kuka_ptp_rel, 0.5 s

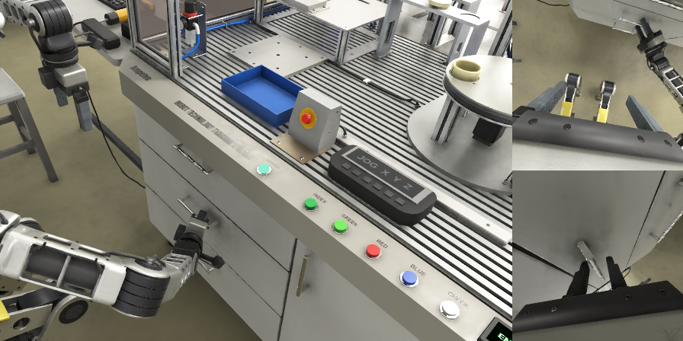R joints 63 46 -111 80 -103 -24 103, 554 -163 122, 70 64 -32, -41 -1 -91, 32. L joints 119 14 -84 96 -61 99 -93, 342 -9 479, 0 0 -100, 0 -100 0, 110. Torso joints 62. Camera 66 -857 1032, 54 54 -65, 74 -67 6

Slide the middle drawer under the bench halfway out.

R: PTP_REL {A1 0.09, A2 -0.09, A3 -0.09, A4 -0.09, A5 -0.13, A6 -0.02, A7 0.23}
R: GRIP(0.0)
